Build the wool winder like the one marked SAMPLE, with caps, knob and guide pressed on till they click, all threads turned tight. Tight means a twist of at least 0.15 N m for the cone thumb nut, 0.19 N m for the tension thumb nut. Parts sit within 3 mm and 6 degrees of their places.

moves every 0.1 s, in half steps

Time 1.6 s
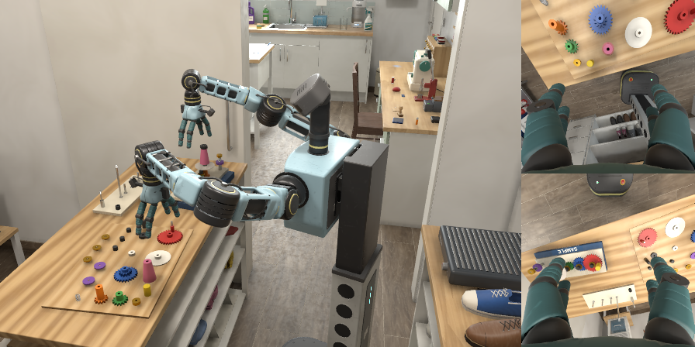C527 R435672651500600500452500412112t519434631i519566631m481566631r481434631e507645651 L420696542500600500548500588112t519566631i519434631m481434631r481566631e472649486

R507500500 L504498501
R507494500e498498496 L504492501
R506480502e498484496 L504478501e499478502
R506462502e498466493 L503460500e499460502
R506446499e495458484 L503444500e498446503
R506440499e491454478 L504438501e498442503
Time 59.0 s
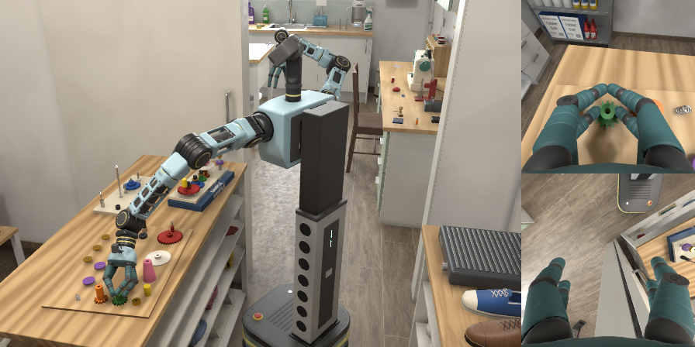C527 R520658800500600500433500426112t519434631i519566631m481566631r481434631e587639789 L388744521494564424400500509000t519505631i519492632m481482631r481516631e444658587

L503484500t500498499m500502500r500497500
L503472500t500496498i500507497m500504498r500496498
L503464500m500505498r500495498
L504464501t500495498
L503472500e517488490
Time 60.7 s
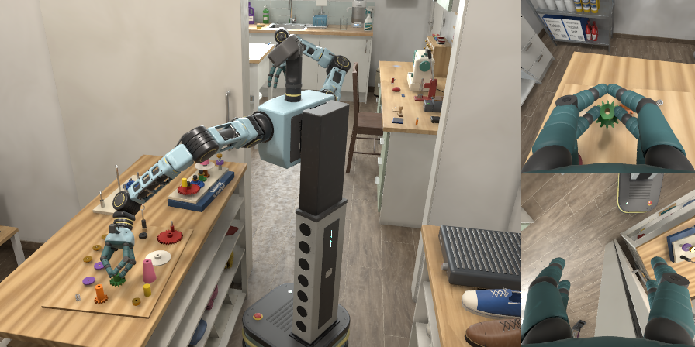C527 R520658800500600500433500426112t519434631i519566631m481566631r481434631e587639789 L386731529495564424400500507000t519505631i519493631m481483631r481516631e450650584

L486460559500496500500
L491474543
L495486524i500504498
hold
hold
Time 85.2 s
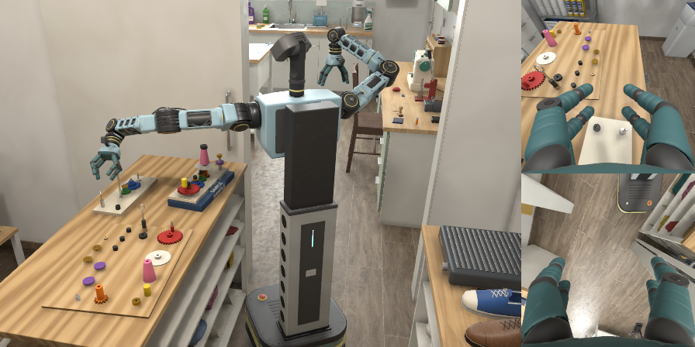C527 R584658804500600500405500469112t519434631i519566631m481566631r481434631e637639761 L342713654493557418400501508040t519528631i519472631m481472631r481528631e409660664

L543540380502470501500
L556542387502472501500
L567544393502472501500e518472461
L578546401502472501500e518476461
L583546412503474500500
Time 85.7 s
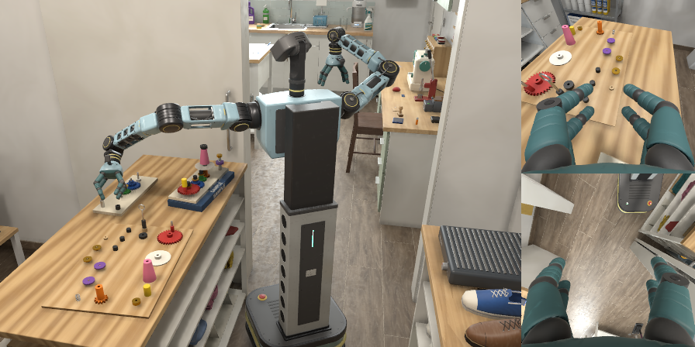C527 R584658804500600500405500469112t519434631i519566631m481566631r481434631e637639761 L354723632509557418401499488040t519528631i519472631m481472631r481528631e412654657

L580542425501478498500
L572534439501482498500
L555526456501486498500
L539518471
hold
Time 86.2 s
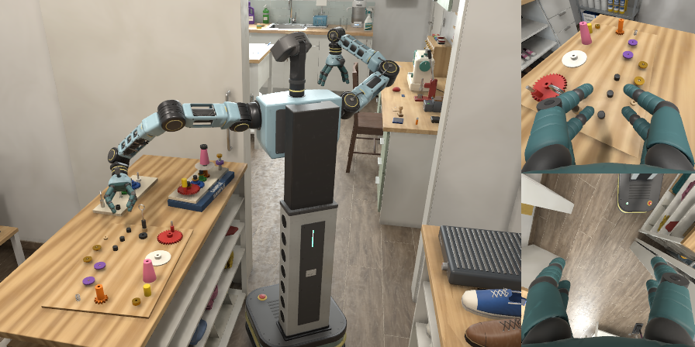C527 R584658804500600500405500469112t519434631i519566631m481566631r481434631e637639761 L366729621518557420402500478040t519528631i519472631m481472631r481528631e415650652

L512504494500498500500
hold
hold
hold
L501508498t500496500i500505500m500504500r500495500
L501520498
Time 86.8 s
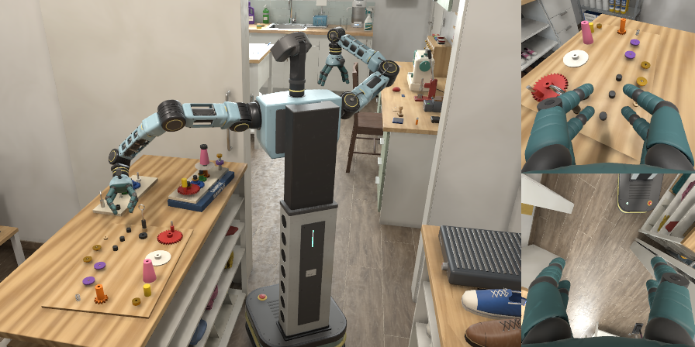C527 R584658804500600500405500469112t519434631i519566631m481566631r481434631e637639761 L367730621519557420403500477036t519526631i519474631m481473631r481527631e415650652

L502538497t500496500m500504500
L506552495i500504499m500503500r500497499
L513558492t500495499i500509497m500508498r500492498
L517558490t500499500i500503499m500502500r500497500
L516554492t500496499i500507498m500507498r500493498
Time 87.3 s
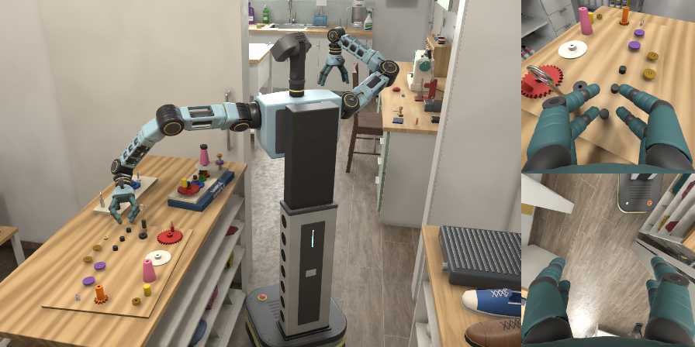C527 R584658804500600500405500469112t519434631i519566631m481566631r481434631e637639761 L369741620519557420403500477024t519521630i519481630m481479630r481520630e413655655

L513548492t500502501i500496501m500498501r500503501
L508536496
L504526498
Li500497501
hold
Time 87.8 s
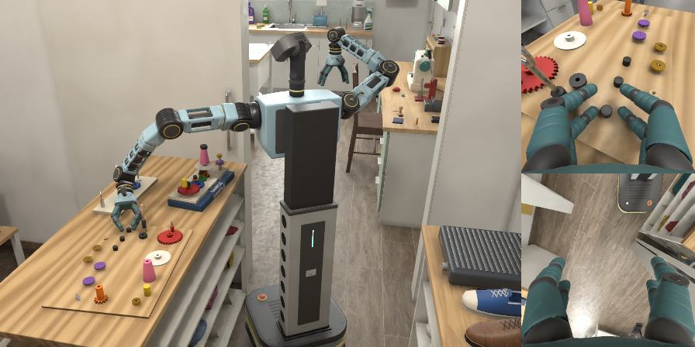C527 R584658804500600500405500469112t519434631i519566631m481566631r481434631e637639761 L370748619519557420403500477029t519523631i519478631m481478631r481522631e411660658

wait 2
L504498498500498500500t500495500i500505500m500504500r500496500
hold
Lt500495500m500504500r500496500
L501500498t500495500i500505500m500504500r500496500
Lt500495500i500504500m500504500r500496500
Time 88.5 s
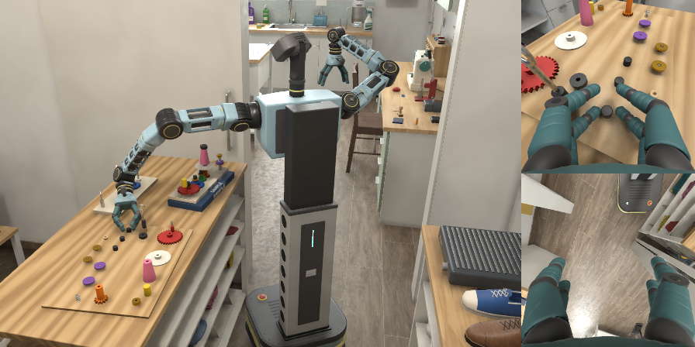C527 R584658804500600500405500469112t519434631i519566631m481566631r481434631e637639761 L370748619519557420403500476019t519517631i519482631m481482631r481518631e411660658

Lt500495500i500504500m500504500r500496500
Lt500495500i500505500m500504500r500496500
Lt500495500m500502500r500498500
Lt500495500i500504500m500499500r500501500
Lt500495500i500505500
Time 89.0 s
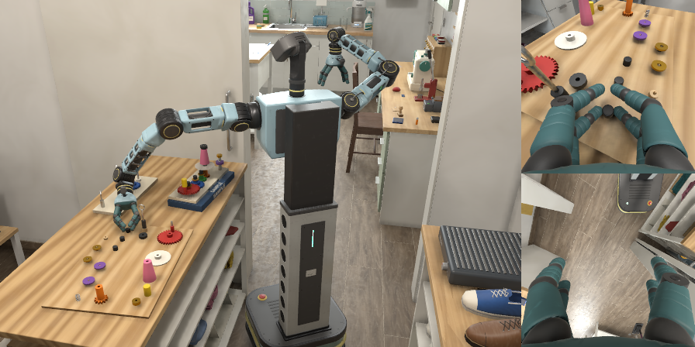C527 R584658804500600500405500469112t519434631i519566631m481566631r481434631e637639761 L370748619519557420403500476005t519510631i519488631m481484631r481516631e411660658

Lt500495500
Lt500496500i500505500
Li500505500
Lt500497499i500503499m500504499r500496499
Lt500496498i500505497m500507498r500493498
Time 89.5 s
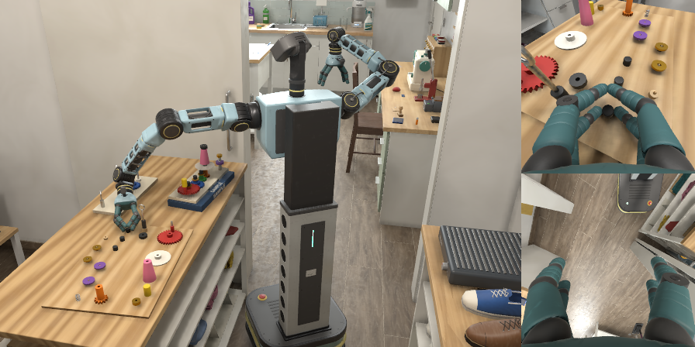C527 R584658804500600500405500469112t519434631i519566631m481566631r481434631e637639761 L370748619519557420403500476000t519506632i519492632m481484631r481516631e411660658

L503496500i500505497
L503492500
L501484498i500505498
L501474498
L502466497
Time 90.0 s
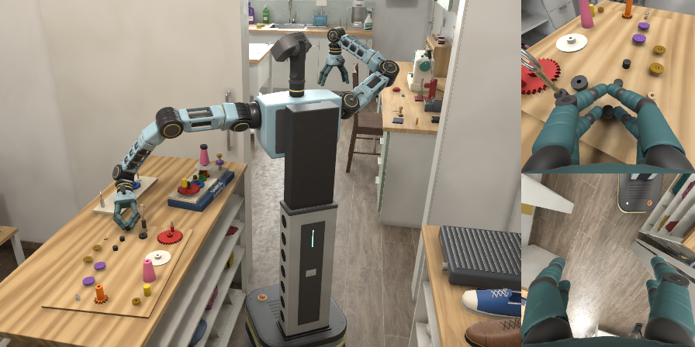C527 R584658804500600500405500469112t519434631i519566631m481566631r481434631e637639761 L370745619519557420403500476000t519505631i519492631m481485631r481515631e411659657

L504466498
L502470497
Li500504498
L501490498
hold
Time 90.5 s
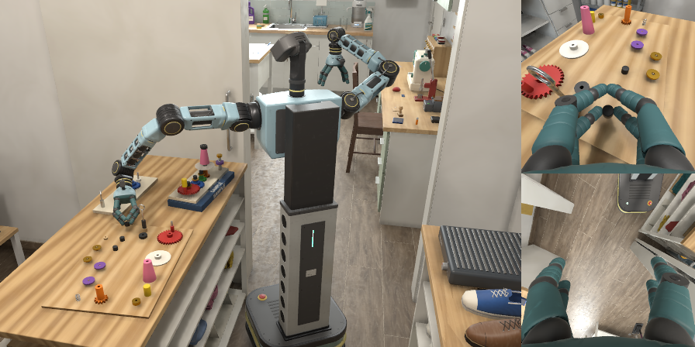C527 R584658804500600500405500469112t519434631i519566631m481566631r481434631e637639761 L370741619519557420403500477000t519505631i519492631m481485631r481515631e413655655

hold
Lt500498499
hold
L502496501
L501492508502502501500
L501482526502504501500e507490488
L501470546500506500500
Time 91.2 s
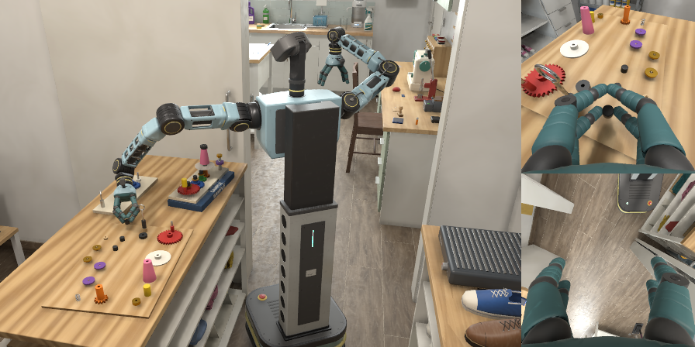C527 R584658804500600500405500469112t519434631i519566631m481566631r481434631e637639761 L370739622518558420402500478000t519505631i519492631m481485631r481515631e413654655

L503458567500512500500
L505450588500518500500
L506450606500522500500
L504456620500526500500
L496466626500528500500
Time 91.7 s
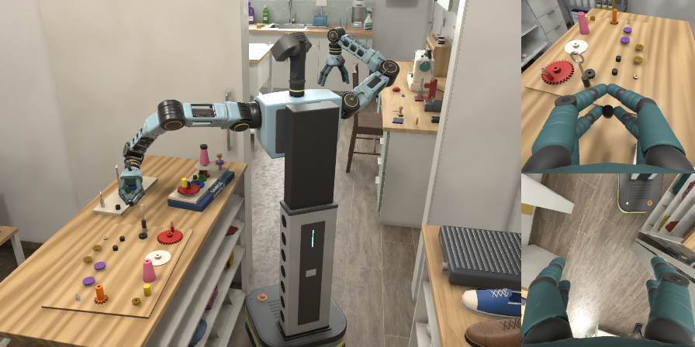C527 R584658804500600500405500469112t519434631i519566631m481566631r481434631e637639761 L370730642506558419400500492000t519505631i519492631m481485631r481515631e415650653

L491474630500530500500
L484480630500530500500t500498499i500503499
L478484631500532500500
L471484630500532500500
L463486627500532500500
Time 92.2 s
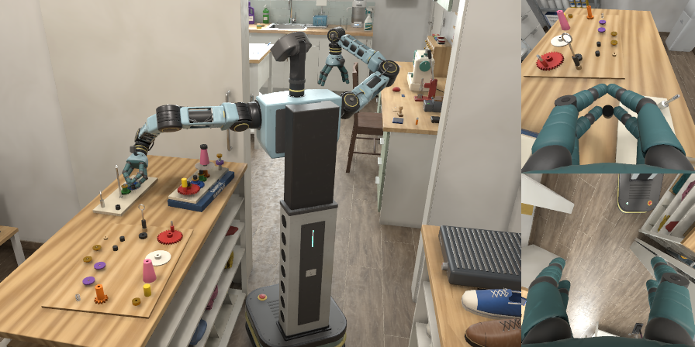C527 R584658804500600500405500469112t519434631i519566631m481566631r481434631e637639761 L364726670488558419401500515000t519505631i519492631m481485631r481515631e411655659

L457492622500530500500
L453502617500530500500
L452512606499528502500
L455522591499526502500
L463524570499520502500
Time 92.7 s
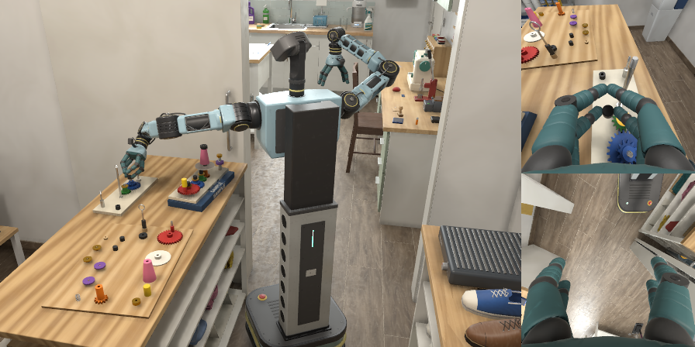C527 R584658804500600500405500469112t519434631i519566631m481566631r481434631e637639761 L354728692473557423406500533000t519505631i519492631m481485631r481515631e407669672

L473520550500516500500
L484514528
L493508512
hold
L502500501
hold
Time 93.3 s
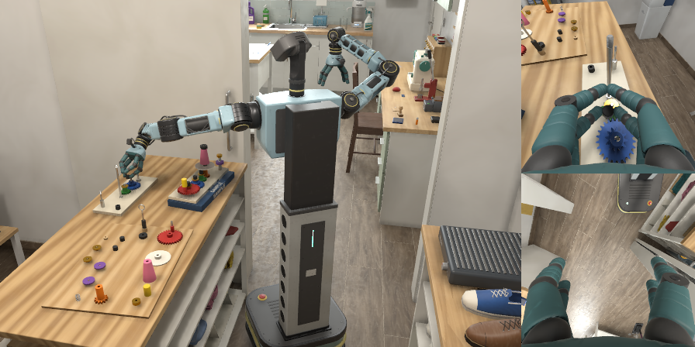C527 R584658804500600500405500469112t519434631i519566631m481566631r481434631e637639761 L351730697469558424408500538000t519505631i519492631m481485631r481515631e407673678

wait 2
L501500498
L498502493
L492504487502500501500
L487508478
L482510474
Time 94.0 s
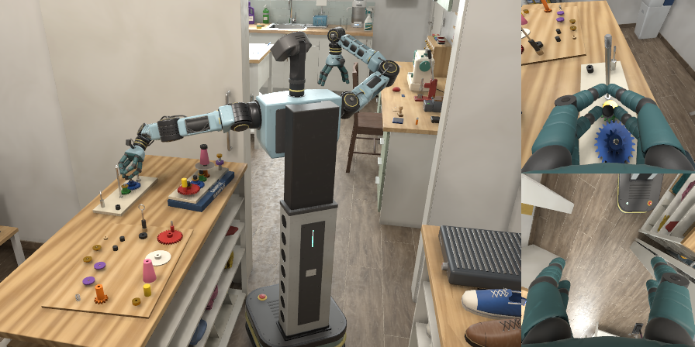C527 R584658804500600500405500469112t519434631i519566631m481566631r481434631e637639761 L350731696469558425408500538000t519505631i519492631m481485631r481515631e407673678

L484512478
L489510484
L496510492
L501510496
L502512497
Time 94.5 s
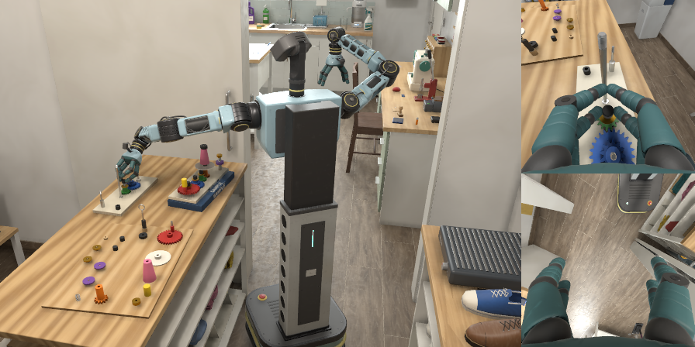C527 R584658804500600500405500469112t519434631i519566631m481566631r481434631e637639761 L347734693469558425408500538000t519505631i519492631m481485631r481515631e407674677

L501514498
L501514498
L501512498
L501508498
hold
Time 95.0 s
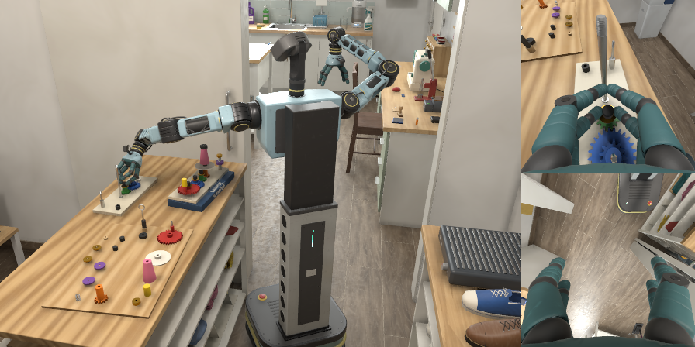C527 R584658804500600500405500469112t519434631i519566631m481566631r481434631e637639761 L347737693469558425408500538000t519505631i519492631m481485631r481515631e407675678

hold
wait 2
Lt500501499i500501499m500503499r500497499
Lt500511501i500491500m500496500r500504500
Lt500522500i500480500m500488500r500512500
L501498498t500524500i500478500m500486500r500514500
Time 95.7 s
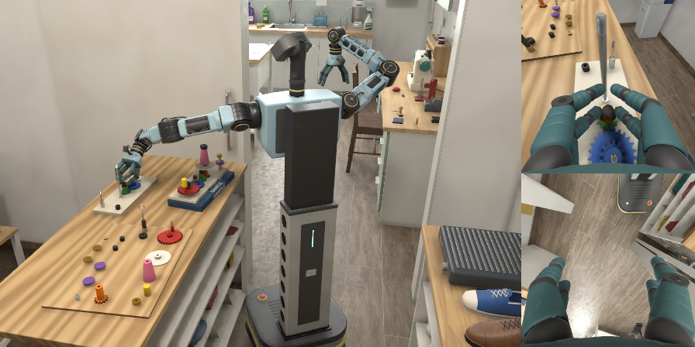C527 R584658804500600500405500469112t519434631i519566631m481566631r481434631e637639761 L347737693469558425408500538013t519515631i519486631m481482631r481518631e407675678

L502490497i500483500m500488500
L502478497t500507500i500491500
L502458494i500497500m500497500
L500436490500502500500
L497412480
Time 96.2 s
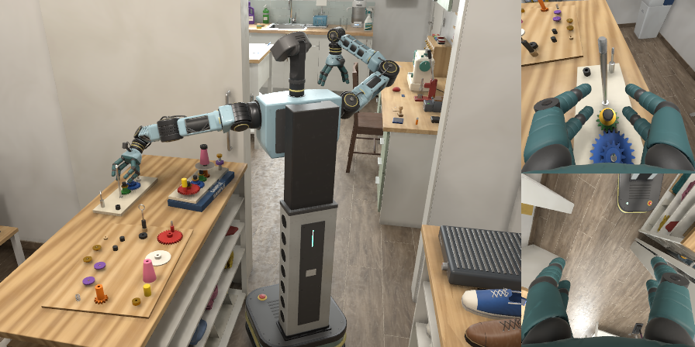C527 R584658804500600500405500469112t519434631i519566631m481566631r481434631e637639761 L347731693468558425408500539044t519530631i519470631m481470631r481529631e407672676

L494396468502504501500t500499500
L488396449503508500500
L482410430504510498500
L476438405504512498500e521440424
L470466389505516496500e530440423
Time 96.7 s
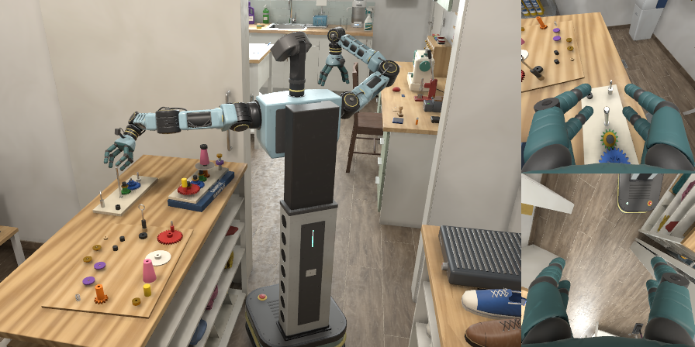C527 R584658804500600500405500469112t519434631i519566631m481566631r481434631e637639761 L343712682464560428410499544044t519530631i519470631m481470631r481530631e409659663

L467494376506518495500e535444426
L466510371508518496500e537448433
L465520369508518496500
L465522369508520496500
L464522367508520496500
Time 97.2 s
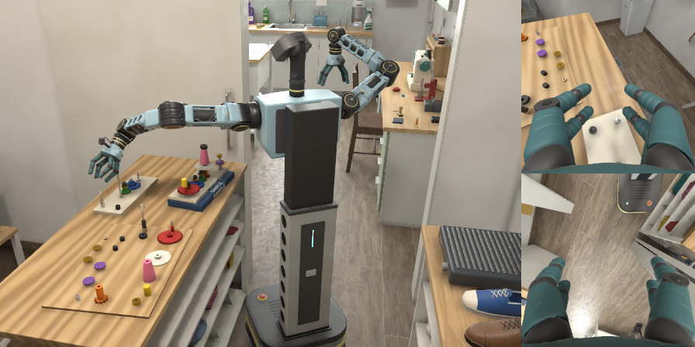C527 R584658804500600500405500469112t519434631i519566631m481566631r481434631e637639761 L336714656457564436417500555044t519530631i519470631m481470631r481530631e417649650

L464522367508520496500
L463522368508520496500
L463522368506520495500e519502474
L465526372506520495500e510516480
L466530378506518495500e504526488
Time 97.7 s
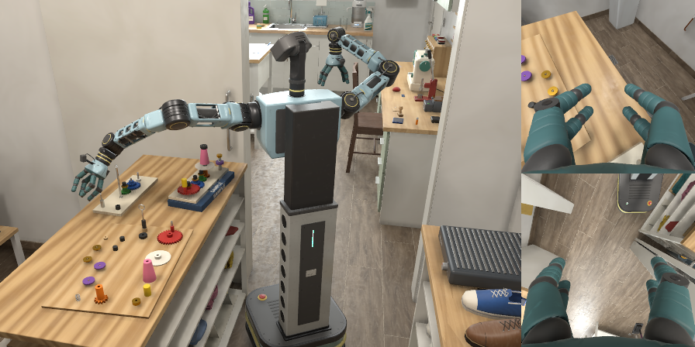C527 R584658804500600500405500469112t519434631i519566631m481566631r481434631e637639761 L328719631452569445424500566044t519530631i519470631m481470631r481530631e421647644

L469534390505516496500e494538495
L473534408504514498500
L481528434503510500500
L488518456501508498500
hold
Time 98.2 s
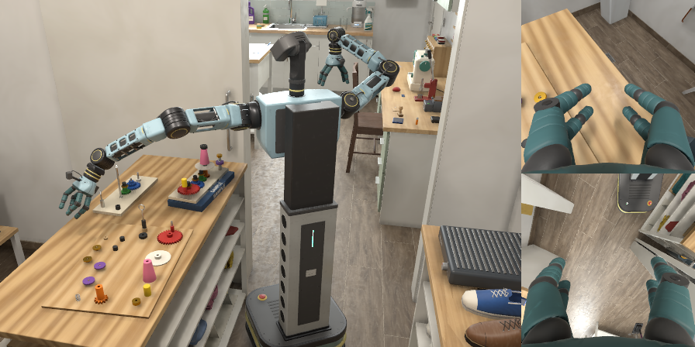C527 R584658804500600500405500469112t519434631i519566631m481566631r481434631e637639761 L322727610449572453432500573044t519530631i519470631m481470631r481530631e419655643

L497502490500502500500
hold
hold
hold
B500500501
B499500509
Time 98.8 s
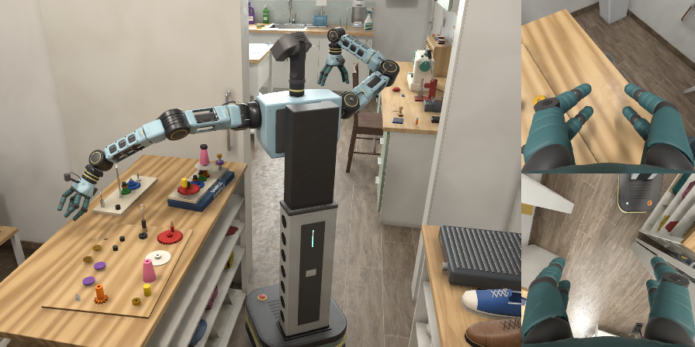C527 R584658804500600500405500469112t519434631i519566631m481566631r481434631e637639761 L322727609449572453432500574044t519530631i519470631m481470631r481530631e419656644

B499501523
B498502539
L501500498 B497502552
B496502561
B495502567
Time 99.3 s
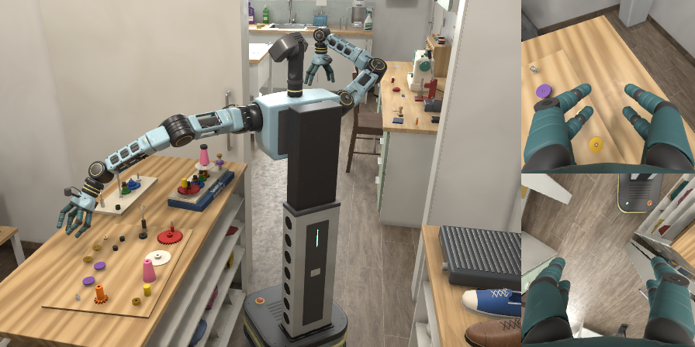C527 R565658808500600500411500454112t519434631i519566631m481566631r481434631e623639774 L336727575457572446422500562044t519530631i519470631m481470631r481530631e427656625

B495502569
B496502567
B496502560
B497502550
B498502536
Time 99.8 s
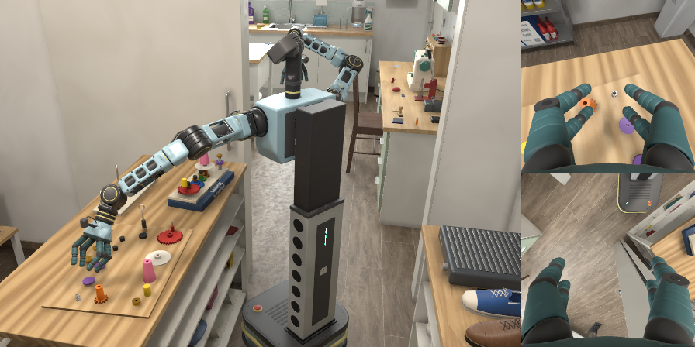C527 R535658809500600500424500435112t519434631i519566631m481566631r481434631e600639790 L367727528471572437409500542044t519530631i519470631m481470631r481530631e444656598

B499501520
hold
hold
hold
hold
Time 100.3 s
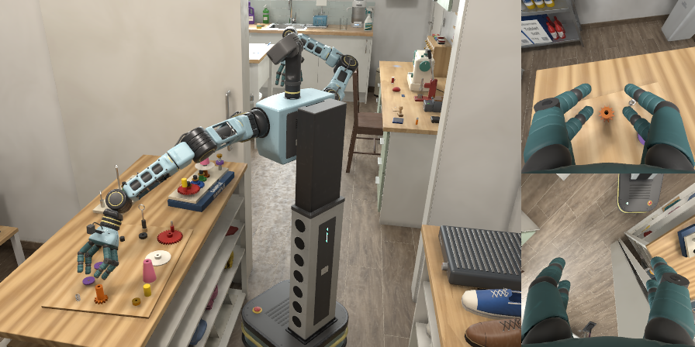C527 R531658809500600500426500432112t519434631i519566631m481566631r481434631e596639792 L373727522473572436408500539044t519530631i519470631m481470631r481530631e447656594

hold
L502508497t500495500i500505500m500505500r500496500
L504516498
L504532498t500496500r500496500
L504544498t500497499i500505499m500505499r500494499
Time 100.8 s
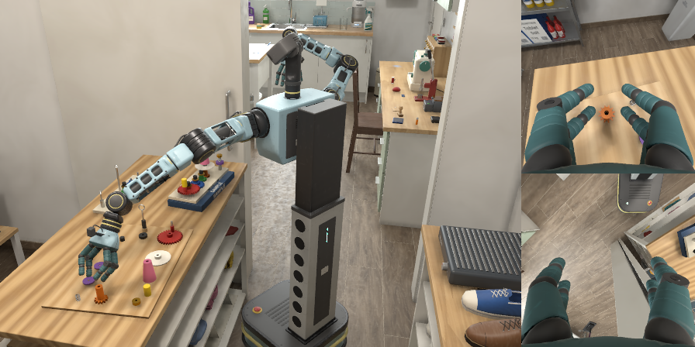C527 R530658808500600500427500432112t519434631i519566631m481566631r481434631e596639792 L373730522473572436408499539035t519525631i519474631m481474631r481527631e446657595

L502548497t500499500i500501500m500501500r500499500
L502544497t500501500
L501532498t500501500
L502520501
L502510501
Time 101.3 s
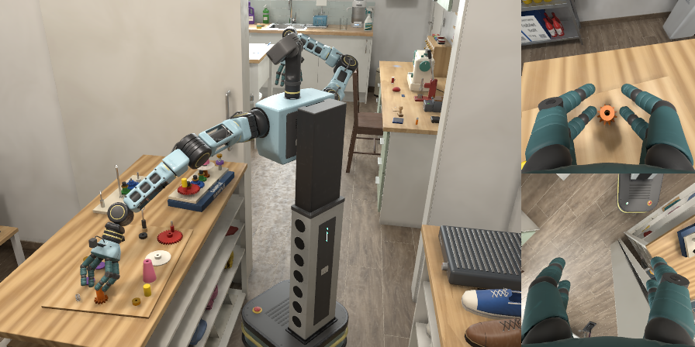C527 R530658808500600500426500432112t519434631i519566631m481566631r481434631e596639792 L373738521473572436408500539034t519525631i519475631m481475631r481525631e442662597

hold
hold
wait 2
L503498500500498500500t500496500i500505500m500505500r500496500
hold
Lt500496500r500496500
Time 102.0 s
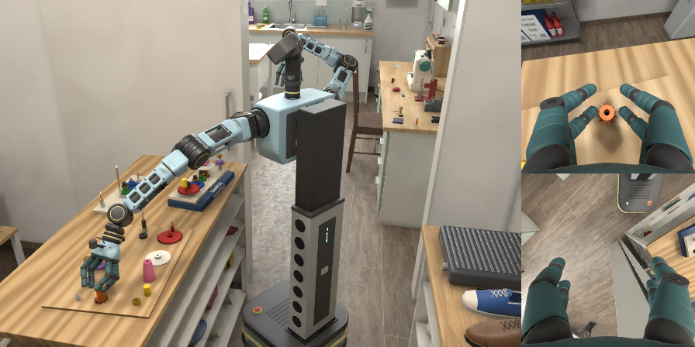C527 R530658808500600500426500432112t519434631i519566631m481566631r481434631e596639792 L373739522473572436408500538029t519522631i519478631m481478631r481523631e441663598

Lt500496500i500505500m500505500r500496500
Lt500496500i500505500m500505500r500496500
Lt500496500r500496500
Lt500496500i500505500m500505500r500496500
Lt500496500i500504500m500505500r500496500
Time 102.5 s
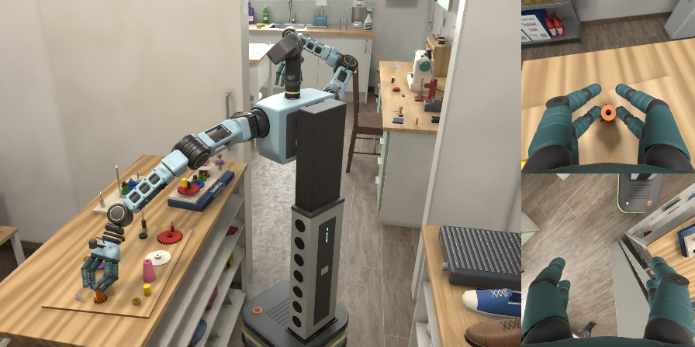C527 R530658808500600500426500432112t519434631i519566631m481566631r481434631e596639792 L373739522473572436408500538017t519517631i519484631m481483631r481518631e441663598

Lt500496500i500504500m500499500r500501500
Lt500496500i500505500m500499500r500501500
Lt500496500
Lt500496500i500504500
Lt500496500i500505500
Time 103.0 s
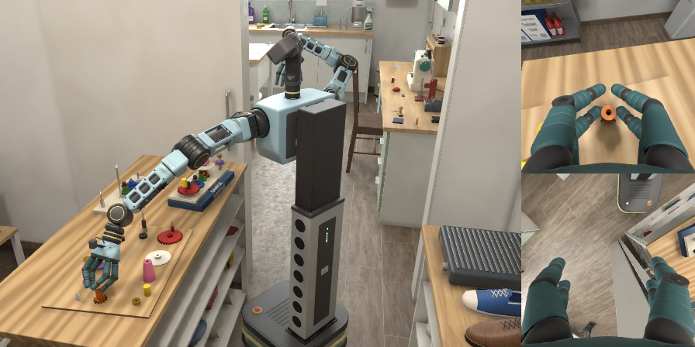C527 R530658808500600500426500432112t519434631i519566631m481566631r481434631e596639792 L373739522473572436408500538005t519511631i519490631m481483631r481519631e441663598

Lt500496500
Lt500496500i500505500
Lt500496500
L504492501t500498499i500504498m500506498r500495498
L504484501t500497499i500505498m500508498r500493498
